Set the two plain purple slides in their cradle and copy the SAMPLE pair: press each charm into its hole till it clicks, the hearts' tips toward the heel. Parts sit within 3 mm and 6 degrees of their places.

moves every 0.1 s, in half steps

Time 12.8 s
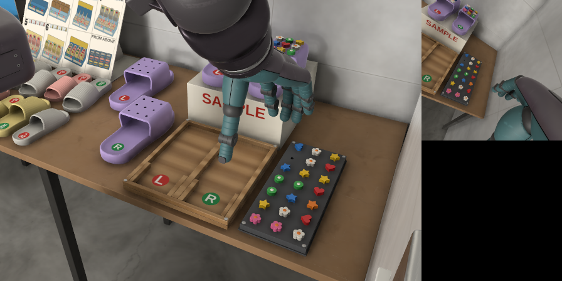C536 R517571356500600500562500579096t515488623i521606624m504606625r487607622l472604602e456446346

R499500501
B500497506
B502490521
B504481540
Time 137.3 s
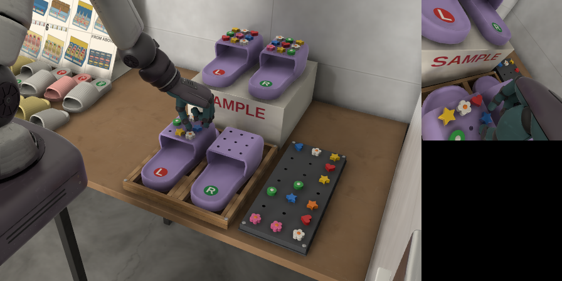C536 R496637458504600500599496512014t515526625i515567625m507543574r490540566l479539559e441505431

R500464494
R511460476t500498500i500502500
R527468447500502500500
R547484415
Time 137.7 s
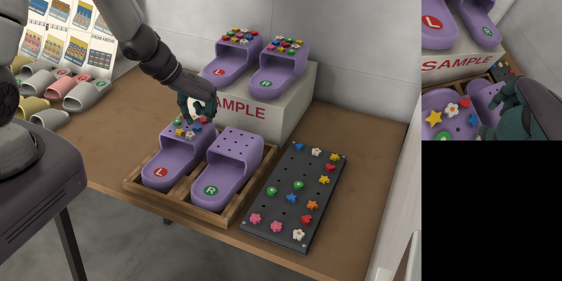C536 R498631453504600500599496512016t515525625i515569625m507543574r490540566l479539559e440501427

R557504394501504501500
R562520382
R564532378501504501500
R562540379500504500500
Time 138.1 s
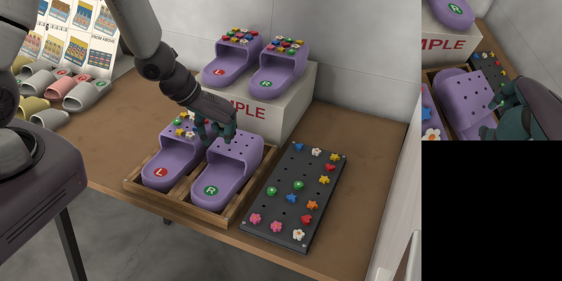C536 R509635434503600500599497510017t515524625i515569625m507543574r490540566l479539559e452500420

R562544382
R562546382500502500500
R562546382500502500500
R559546385500504500500
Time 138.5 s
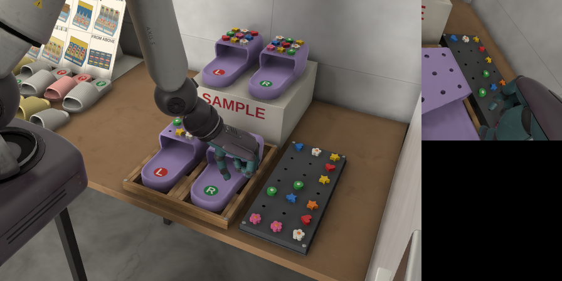C536 R519642415503600500600497508017t515524625i515569625m507543574r490540566l479539559e471505410

R556544393
R543544414
R529544443501502499500
R514538468
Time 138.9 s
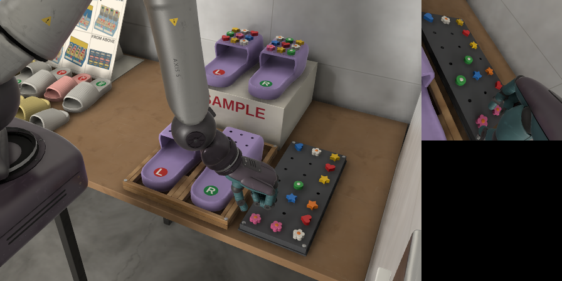C536 R526650402503600500600497507017t515524625i515569625m507543574r490540566l479539559e485511399

R505524487
hold
hold
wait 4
R496498498
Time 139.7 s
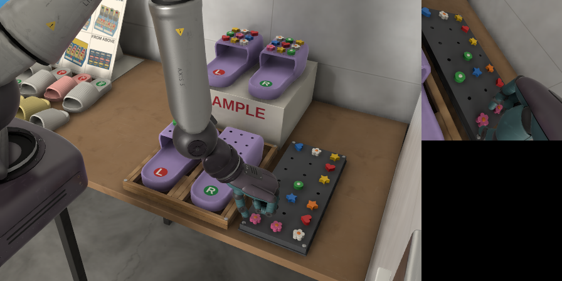C536 R527652401504600500600496506017t515524625i515569625m507543574r490540566l479539559e488515398

hold
hold
hold
R500504500
R499508501
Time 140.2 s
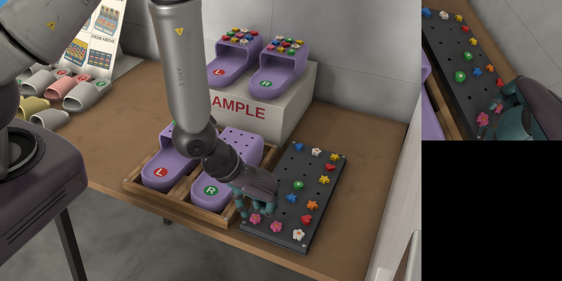C536 R527652401504600500600496506017t515524625i515569625m507543574r490540566l479539559e488515398

R499514501
R497514500
R499512499
R499508499
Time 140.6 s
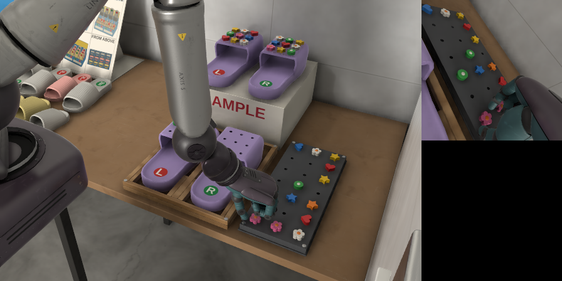C536 R526655401504600500600496506017t515524625i515569625m507543574r490540566l479539559e489517399

R499504499
hold
hold
Rt500506500i500496500
hold
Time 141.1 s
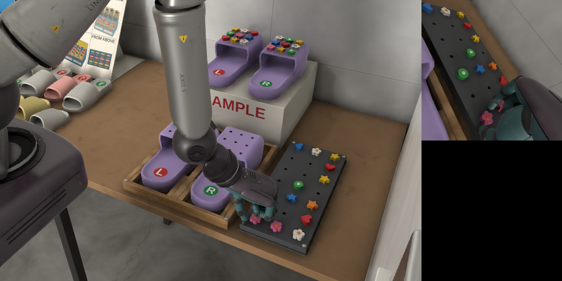C536 R527655401504600500600496506016t515525625i515569625m507543574r490540566l479539559e490517399

Rt500506500
Rt500505500i500496500
Rt500505500i500496500
Rt500500499i500496500
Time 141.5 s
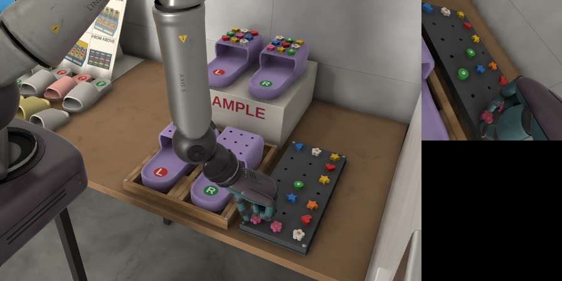C536 R526655401504600500600496506009t515530625i515564626m507543574r490540566l479539559e490517399

Rt500504498i500497499
Rt500506498i500497499m500500498r500500498l500500498
Rt500507499i500497499m500500497r500500497
Rm500500497l500500497
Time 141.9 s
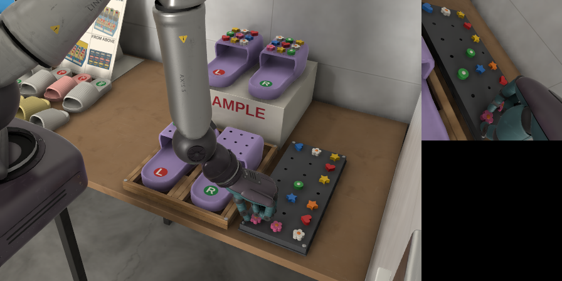C536 R526655401504600500600496506008t515531624i515564625m507543572r490540563l479539557e490517399

Rm500500497r500500497
Ri501496499r500501498l500501498
hold
Rm500501498r500501499
hold
R499496499
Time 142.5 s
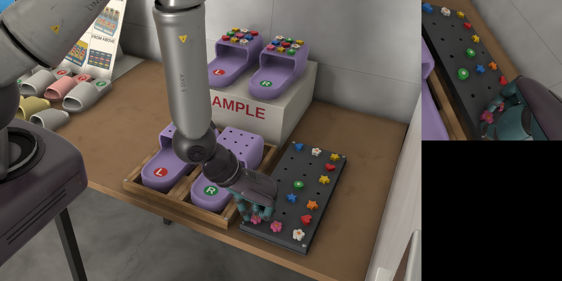C536 R526655401504600500600496506008t515531625i516564625m507544568r490541561l478540555e490517399

R499490499
R499484499
R499480499
R497472500500498500500
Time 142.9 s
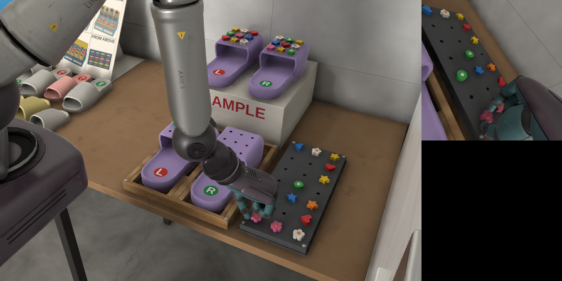C536 R527653401504600500600496506008t515531625i516564625m507544568r490541561l478540555e488516399

R497460503
R490446515500496500500
R478430532500494500500
R463420554500490500500
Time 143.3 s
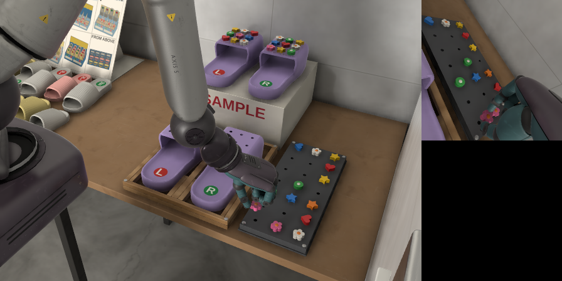C536 R525646403504600500600496508008t515531625i516564625m507544568r490541561l478540555e482508399

R452414569500486500500
R445420584500484500500
R439434596500484500500e397448530
R433452604500484500500e407464541
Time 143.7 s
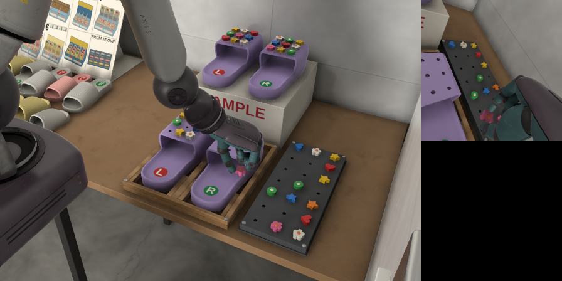C536 R517632416504600500599496516008t515531625i516564625m507544568r490541561l478540555e465497403

R430470609500484500500
R428484611500484500500
R428492614500486500500
R427498612501486501500
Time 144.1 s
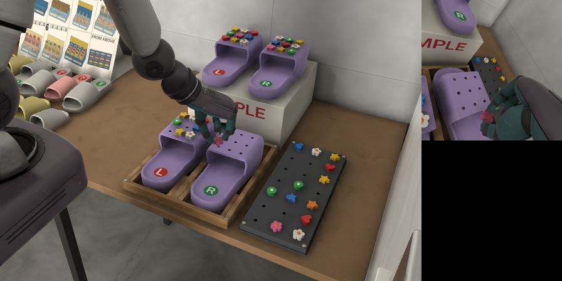C536 R506629435504600501597496525008t515531625i516564625m507544568r490541561l478540555e452495412

R427500612501486501500
R430500609500484500500
R434498602500486500500
R446506583500488500500
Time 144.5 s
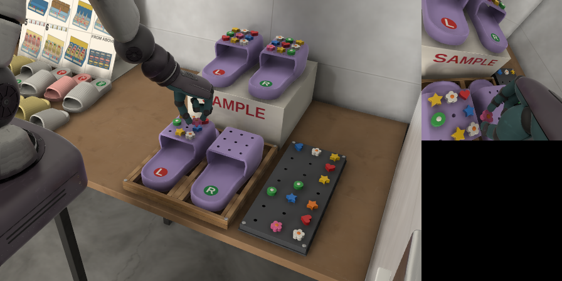C536 R494629453504600501594496533008t515531625i516564625m507544568r490541561l478540555e439497421

R463518557
R479522530
R492516512501498501500
hold
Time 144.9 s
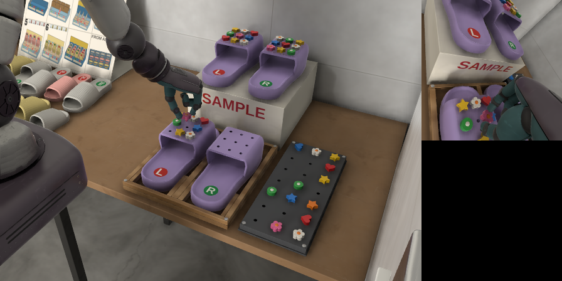C536 R489632461503600501593497536008t515531625i516564625m507544568r490541561l478540555e436500426

hold
hold
hold
hold
R500500497t501504499
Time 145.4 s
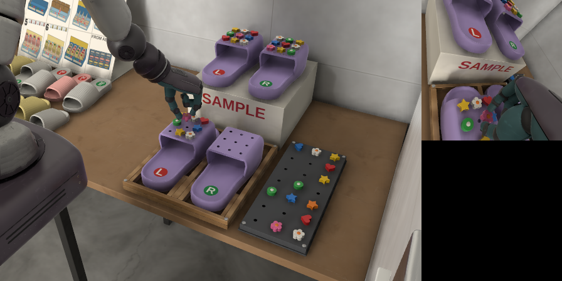C536 R489632461503600501593497536008t515531625i516564625m507544568r490541561l478540555e436500426

R502500496
hold
hold
hold
R500504497
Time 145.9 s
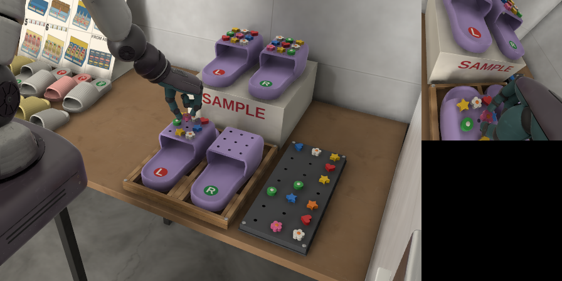C536 R489632461503600501593497536008t515531625i516564625m507544568r490541561l478540555e437500426

R500510497
R503516497
R503516497
R503516497
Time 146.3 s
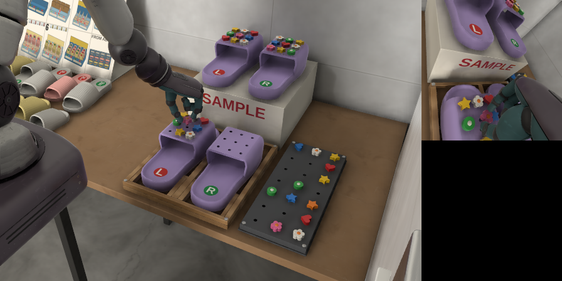C536 R489634461503600501593497536008t515531625i516564625m507544568r490541561l478540555e439501428

R500514497500498500500
R500514497
R500512497
R500512497
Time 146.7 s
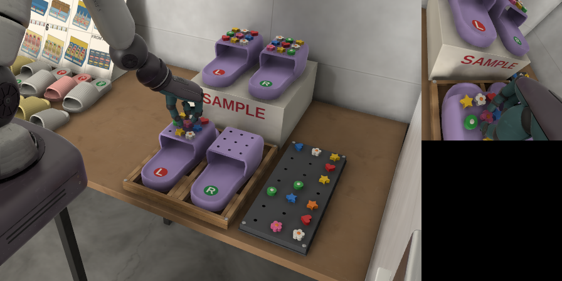C536 R489637461503600501593497537008t516531625i516564625m507544568r490541561l478540555e441503429

R499510499
hold
hold
hold
Rt500503499i500497499
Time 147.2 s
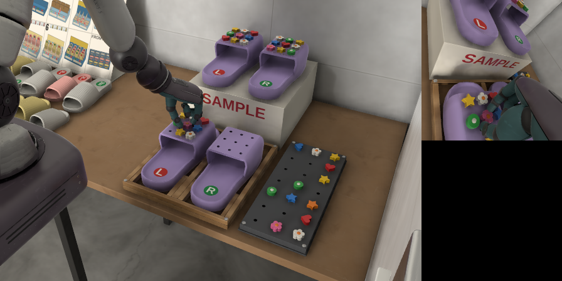C536 R489638461503600501593497537008t516531625i516564625m507544568r490541561l478540555e442504430

Rt500501500i500499500
Rt500499500i500501500
Rt500497500i500503500
hold
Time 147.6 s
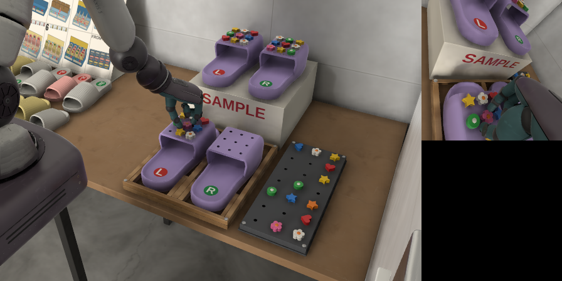C536 R489638461503600501593497537011t515529625i516566625m507544568r490541561l478540555e442504430

hold
Rt500498500i500499500m500500502r500500502l500500501
Ri500499500r500499503l501499503
hold
Rm499500502r500499503l501499503
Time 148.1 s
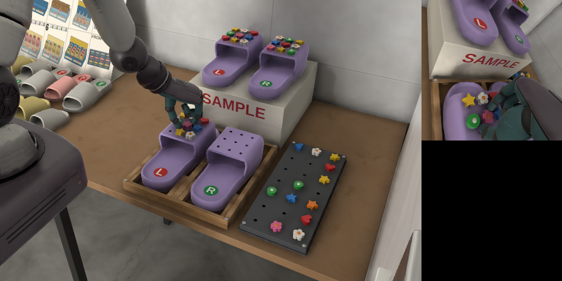C536 R489638461503600501593497537014t515527625i516567625m507544570r490540564l479539558e442504430

Rm499500502l500500502
Rr500500502
Rm500500502
R501496499m500500502
R501488499m500500502
R503476497m500500502
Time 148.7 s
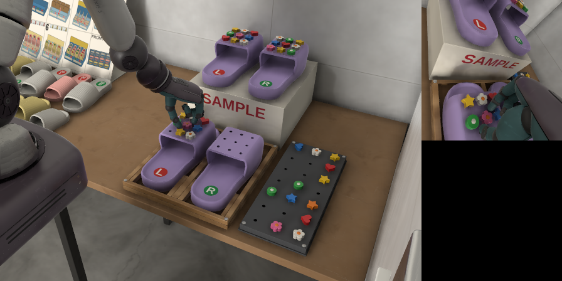C536 R489637461503600501593497537013t515527625i516567625m506544573r490540566l479539559e441503429

R502464496
R515462481500502500500t500499500i500502500
R540468460
R567482434500504500500
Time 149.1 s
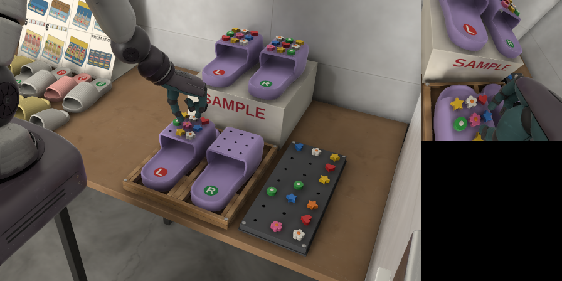C536 R493632458503600501593497536015t515526625i516568625m506544574r490540566l479539559e439499425

R588494415500506500500i499500500
R598504406500506500500
R598514403500506500500
R598522403500506500500
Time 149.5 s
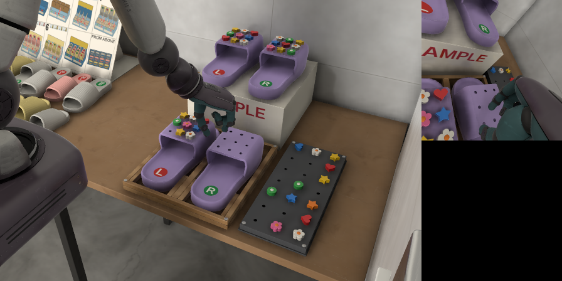C536 R509632443503600501594497533015t515526625i515568625m506544574r490540566l479539559e454499417

R598528403500506500500
R599532404501506499500
R599534404501506499500
R597534404501506499500
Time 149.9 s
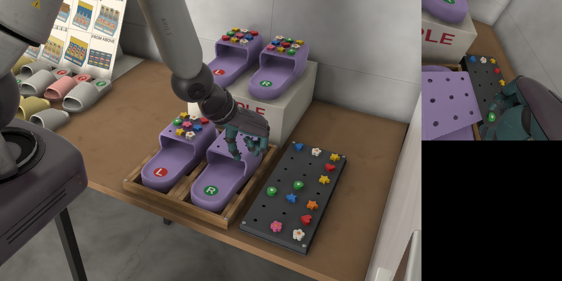C536 R523637429503600501595497530015t515526625i515568625m506544574r490540566l479539559e471503406

R597534404500506500500
R595534406500506500500
R597534404500506500500
R594532410501506499500
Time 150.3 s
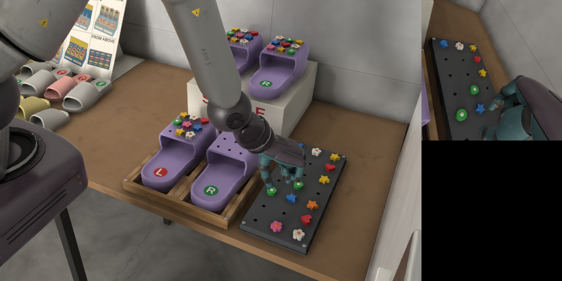C536 R541644412503600501596497527015t515526625i515568625m506544574r490540566l479539559e485509394

R589532414501506499500
R570534429e549544427
R545538452e540544452
R522534474e528534474
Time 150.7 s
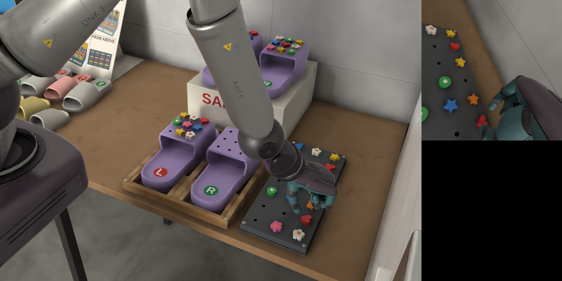C536 R553650401503600501597497525015t515526625i515568625m506544574r490540566l479539559e493517381

R507522490e517522492
Re507510499
hold
hold
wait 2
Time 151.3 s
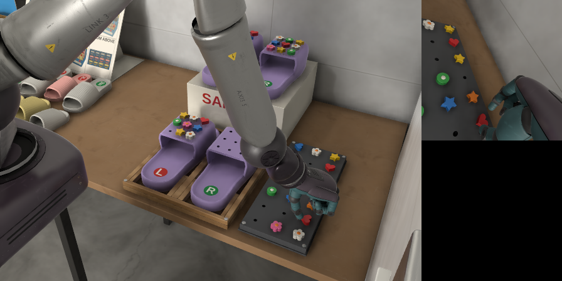C536 R553652400504600501597496525015t515526625i515568625m506544574r490540566l479539559e496519380

R496498501
hold
hold
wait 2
R497502500500502500500
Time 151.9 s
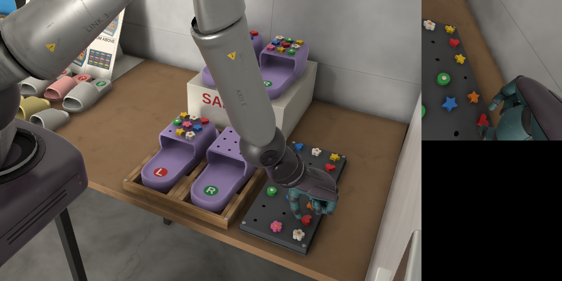C536 R553652400504600501597496525015t515526625i515568625m506544574r490540566l479539559e495519381

R497508500
R496512501
R496514498
R496512498
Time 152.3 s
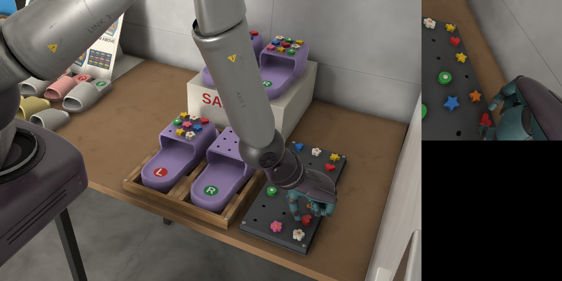C536 R553654401503600501597496524015t515526625i515568625m506544574r490540566l479539559e496521382

R497508497
R499504499
hold
hold
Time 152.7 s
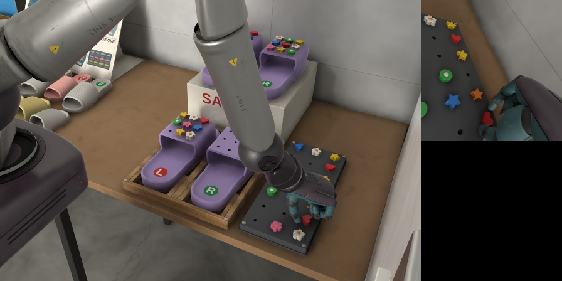C536 R553655400503600501597496524015t515526625i515568625m506544574r490540566l479539559e497522382

Rt500506500i500495500
hold
Ri500495500
Rt500505500i501495500
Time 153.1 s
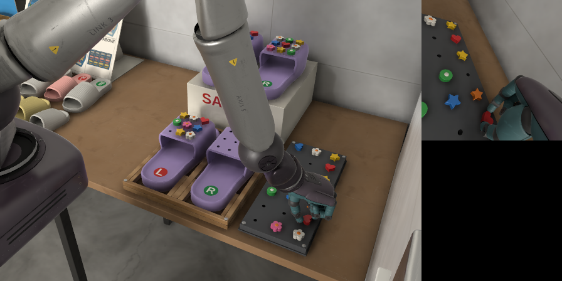C536 R553655400503600501597496524008t515531625i515564626m506544574r490540566l479539559e497522382

Rt500503500
Rt500504499i501496499m500500499r500500499l500500499
Rt500504498i500496498m500500497r500500497l500500498
Rt500507498i500493498l500500497
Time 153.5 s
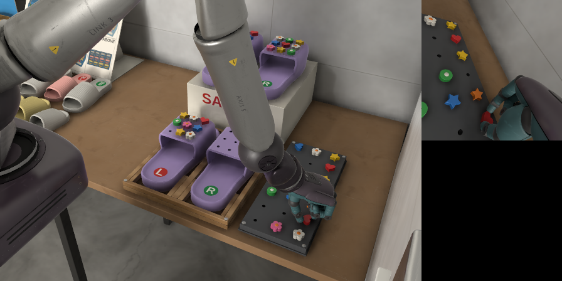C536 R553655400503600501597496524007t515531624i515562625m506544573r490540564l478539558e497522382

Rm500500497r500500497
Ri501494499m500500497r500501498l500501498
hold
hold
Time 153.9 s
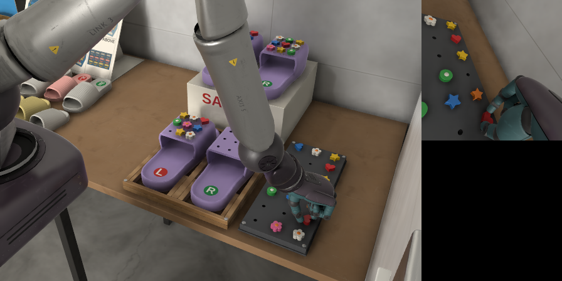C536 R553655400503600501597496524006t515532625i515562626m506544569r490541562l478540556e497522382

R499492499
R499484499
R499478499
R497472500
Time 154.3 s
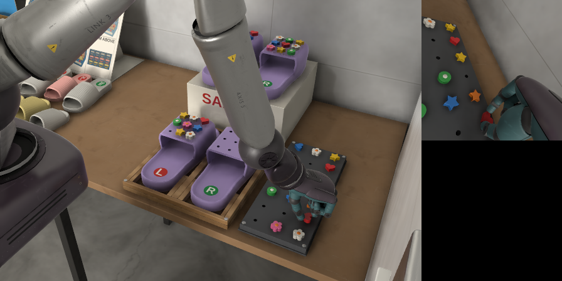C536 R553653400503600501597496524006t515532625i515562626m506544569r490541562l478540556e496520382

R497460500500496500500
R497444500500492500500
R497422500500480500500
R494408503500468500500
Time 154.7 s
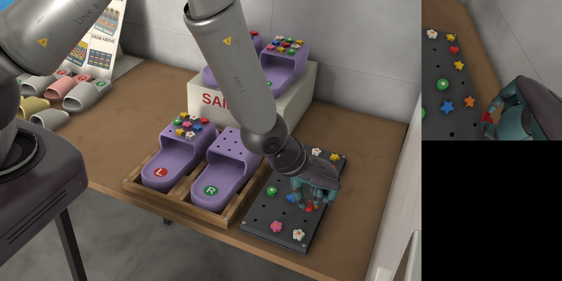C536 R553644401503600501595497530006t515532625i515562626m506544569r490541562l478540556e492514378

R486406508500460500500
R471416519500454500500
R452436534500452500500t502506499m500500499r500500499l501500499
R436456546500450500500
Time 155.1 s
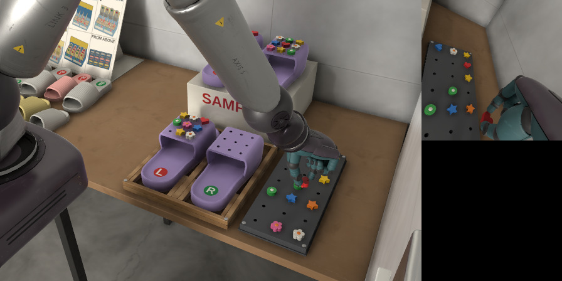C536 R548631404503600501585497553006t515532625i515562626m506544569r490541561l479540555e484507361

R422474560501450501500
R413486568501450501500
R406494572501452501500
R404498573501452501500
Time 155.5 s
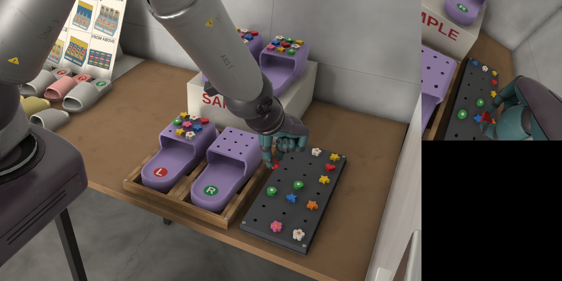C536 R534628415502600502566497575006t516532625i515562626m506544569r491541561l479540555e482507352

R403500575501452501500
R403500575501452501500
R403498575501452499500
R403498575501452499500
